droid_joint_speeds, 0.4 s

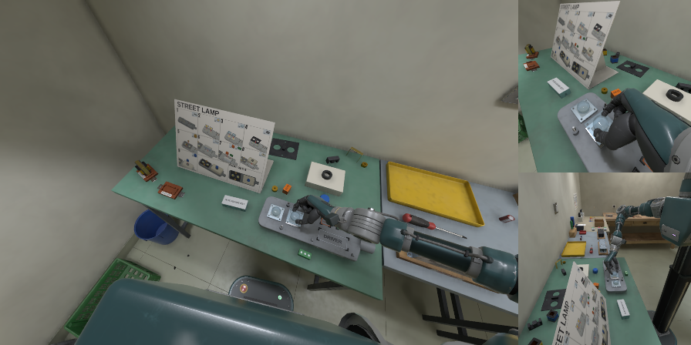R joints 59 68 -103 124 32 -16 75, 372 -74 923, -19 54 -82, 94 35 2, 16, tips 17 25 124, 16 67 125, 7 45 62, -10 43 56, -22 41 51. Torso joints 801. Base. Camera 123 10 1511, 56 12 -82, 20 -98 0

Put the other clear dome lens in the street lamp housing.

[-0.07, -0.02, 0.03, -0.04, -0.05, 0.02, 0.02, 0.99, 0.000, 0.000, 0.000, 0.000, 0.000, 0.000, 0.000, 0.000, 0.000, 0.000, 0.000, 0.000, 0.000, 0.000, 0.000, 0.000, 0.000, 0.000, 0.000]
